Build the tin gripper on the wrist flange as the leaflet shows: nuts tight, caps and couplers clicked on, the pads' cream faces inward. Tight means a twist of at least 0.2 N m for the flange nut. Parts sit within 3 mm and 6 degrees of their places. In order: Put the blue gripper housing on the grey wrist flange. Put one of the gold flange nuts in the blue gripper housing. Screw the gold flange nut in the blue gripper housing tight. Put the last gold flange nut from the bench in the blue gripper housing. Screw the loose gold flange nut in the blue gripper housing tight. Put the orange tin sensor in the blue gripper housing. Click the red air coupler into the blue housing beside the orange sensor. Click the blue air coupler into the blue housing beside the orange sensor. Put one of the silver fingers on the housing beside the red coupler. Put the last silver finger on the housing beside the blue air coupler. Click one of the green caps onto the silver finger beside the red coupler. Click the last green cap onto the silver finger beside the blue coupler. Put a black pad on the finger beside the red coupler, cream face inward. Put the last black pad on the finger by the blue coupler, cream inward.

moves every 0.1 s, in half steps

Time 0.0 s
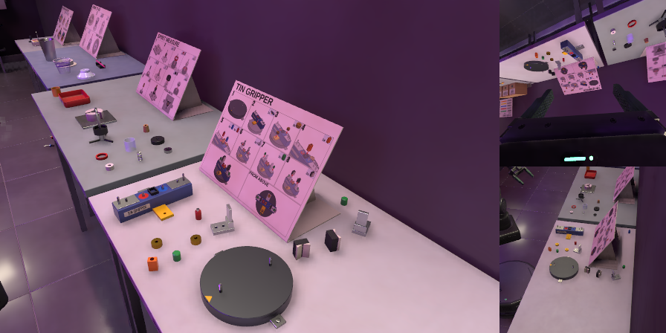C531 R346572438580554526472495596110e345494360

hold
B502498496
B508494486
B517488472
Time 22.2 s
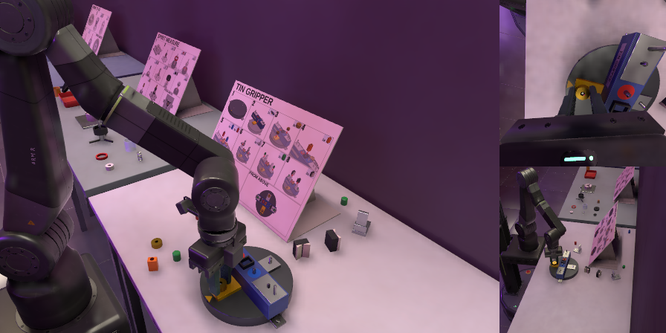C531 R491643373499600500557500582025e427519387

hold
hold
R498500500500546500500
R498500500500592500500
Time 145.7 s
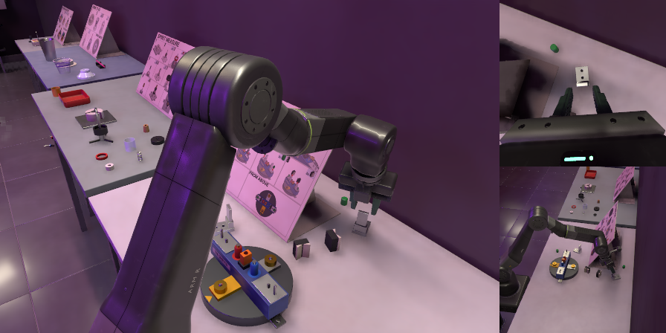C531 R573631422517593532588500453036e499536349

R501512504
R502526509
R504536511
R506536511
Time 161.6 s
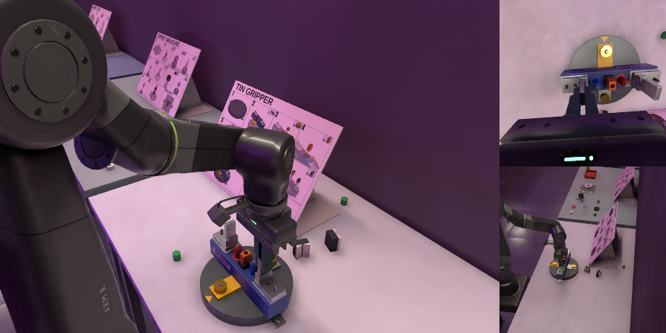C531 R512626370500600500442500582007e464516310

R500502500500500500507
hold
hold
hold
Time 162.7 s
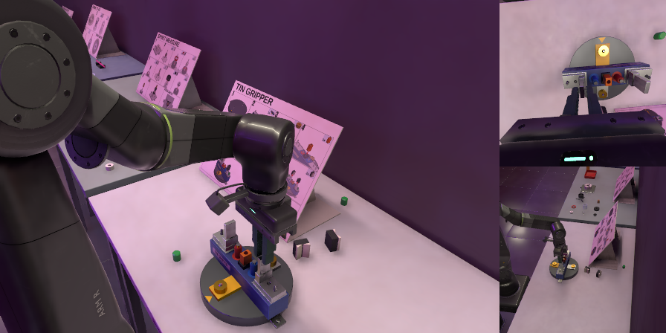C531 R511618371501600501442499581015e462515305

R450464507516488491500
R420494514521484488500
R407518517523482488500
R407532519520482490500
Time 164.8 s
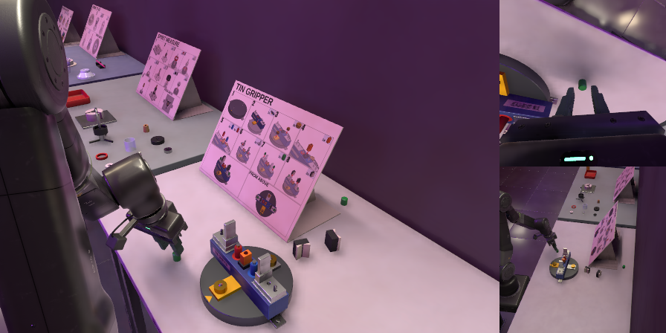C531 R463643400515595527412500548030e453518324

R507532507
R508536510
R506530509
R503516505
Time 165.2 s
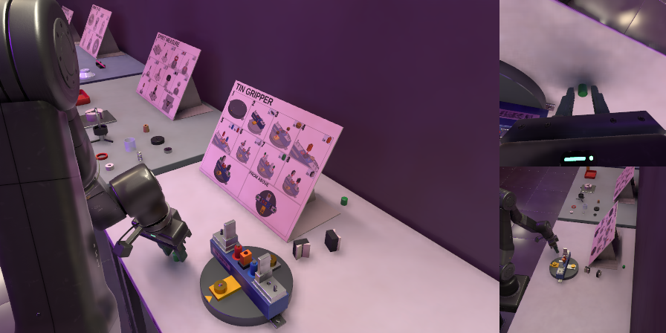C531 R464650402515595526412501548030e452520332

hold
hold
R500500498
hold
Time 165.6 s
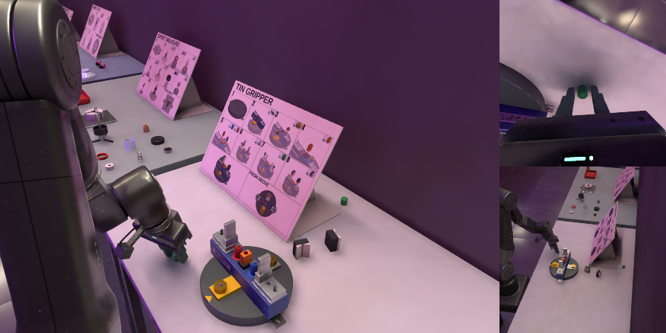C531 R464651402515595527412500548030e452521333

R500500498500500500470
hold
R502498498
hold
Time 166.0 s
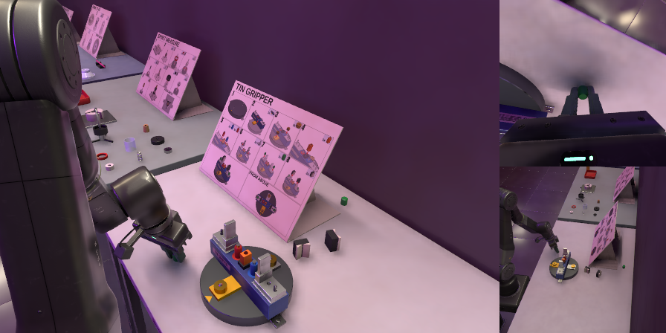C531 R464651402515595527412500548017e452521333

hold
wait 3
R500480498500502500500
R504460499500504502500
R514440499500512502500
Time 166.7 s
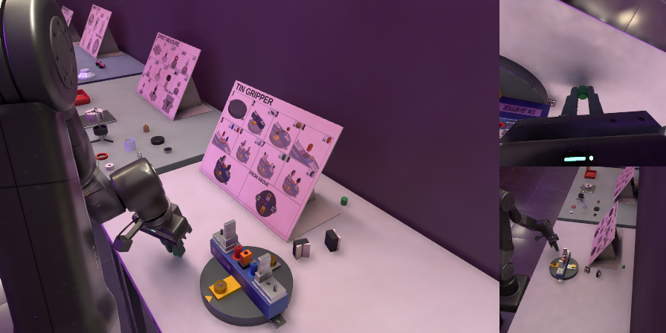C531 R465645402515595526413500550017e453519329

R529430497500522500500
R545426496500528500500
R560430497498530500500
R570434497498532500500
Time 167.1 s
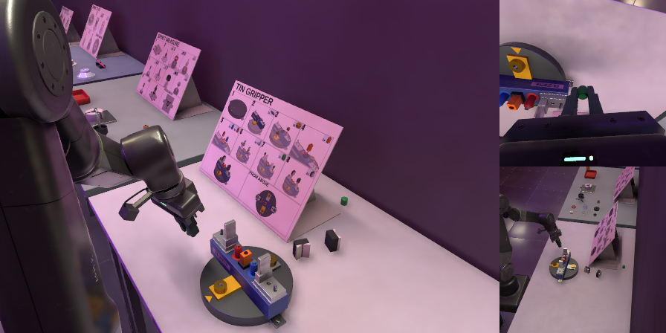C531 R476629402520596522426500567017e456517318

R574442498500532498500
R572462497501530496500
R565484498500524498500
R541510500500514498500
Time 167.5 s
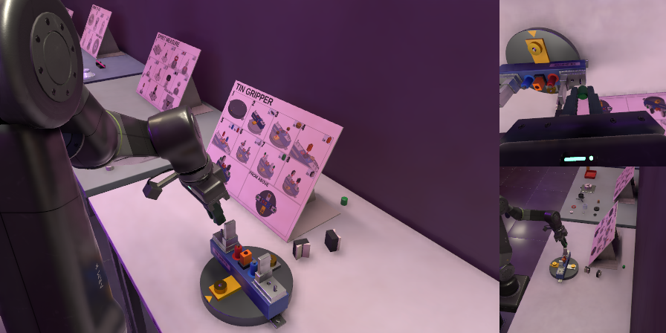C531 R490623401524595518441500580017e459516315

R516526499500508498500
R502520498
R500506498
hold
hold
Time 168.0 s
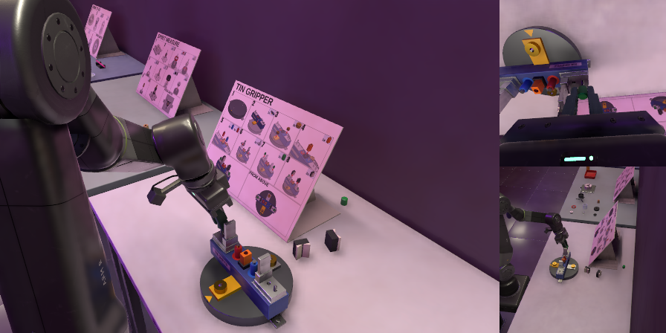C531 R491626401525595517442500582017e459517318

R500508500
R500518500
R500522498
R500522498
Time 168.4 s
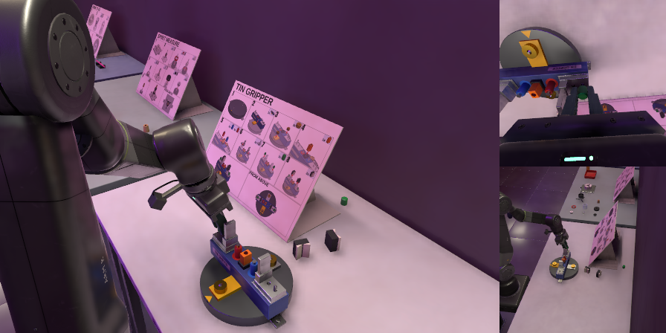C531 R491630401525595517442501582017e459517321

R500520500
R502518500
R502514500
hold
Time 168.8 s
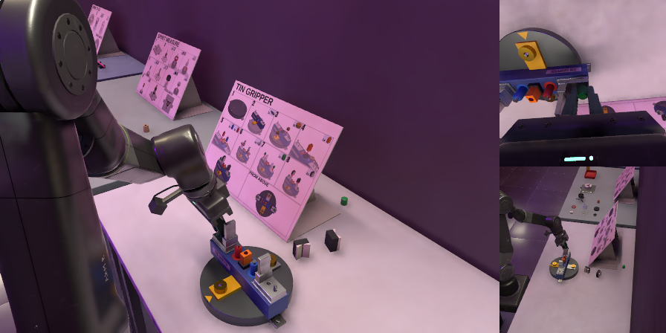C531 R491632402526595518442500582017e459517323

hold
R502504498
R500498498
R500496498
hold
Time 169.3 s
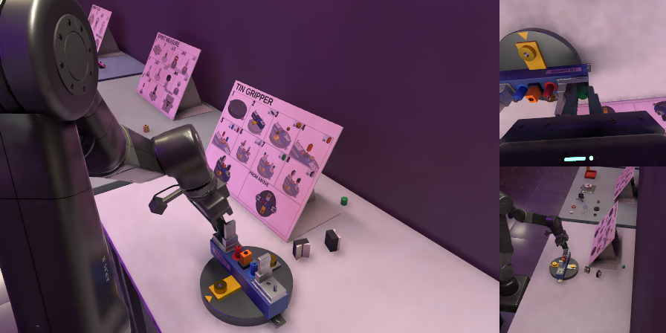C531 R491632401525595517442500582017e459518322

hold
R500496498500500500515
R500496498500500500507
hold
hold
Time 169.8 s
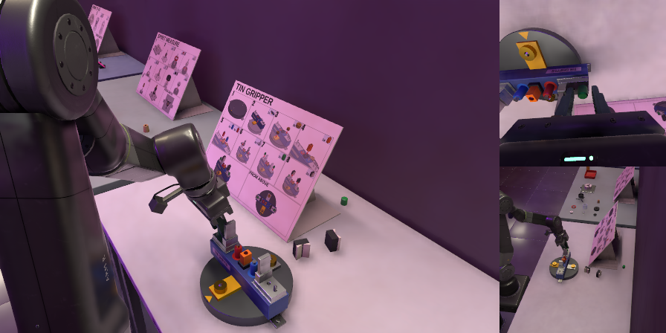C531 R491631401525595517442500582032e459517322

hold
hold
hold
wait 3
R500476498500500500506
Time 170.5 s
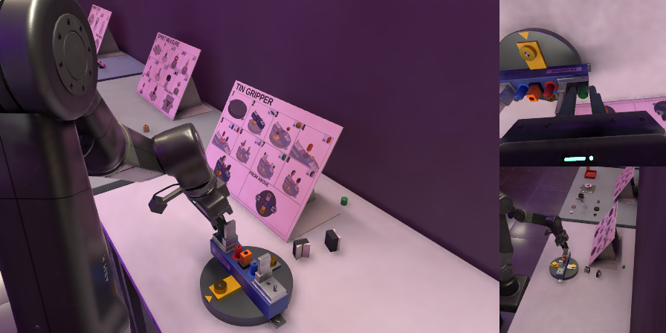C531 R491631401525595517442500582024e459517322

R502450498500502502500
R507426497505510507500
R515412497508518510500
R538412491512522514500
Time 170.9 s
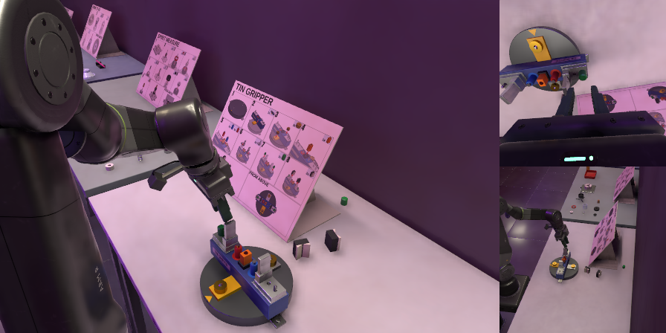C531 R492616401522596519448495585030e459516312

R561424487511526516500
R585450483511528518500
R597478482510528520500
R601500480510528520500
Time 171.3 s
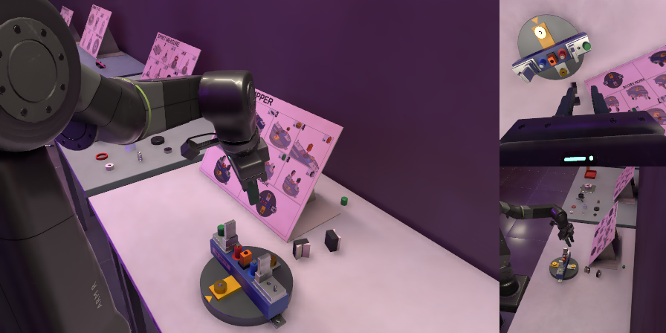C531 R509605398513596524468481593030e461515308

R599510484510530520500
R596512489508530520500
R594512497508530522500
R592514507508530522500
